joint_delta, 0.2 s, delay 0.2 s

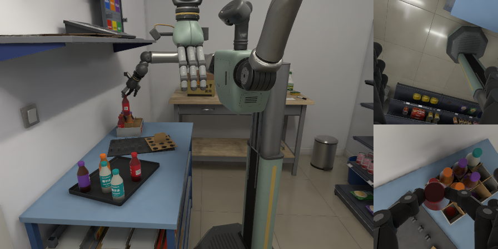R joints 108 72 -105 94 -67 -28 -129, 632 -574 304, 52 -38 -76, -59 -81 0, 20, tips 0 -21 145, 23 78 145, 0 17 146, -23 79 145. L joints 3 146 5 101 -85 57 -165, 386 455 542, 0 0 -100, 0 -100 0, 126, tips 0 76 145, 23 -74 147, 0 -74 147, -23 -74 147. Torso joints 837. Base. Camera 504 1093 636, -16 -93 -32, -98 18 -1

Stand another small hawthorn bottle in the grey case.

R468511453485582491485485t500515494i500500500m500476489r500500500 L501498500502501498502500 T501 B500500500
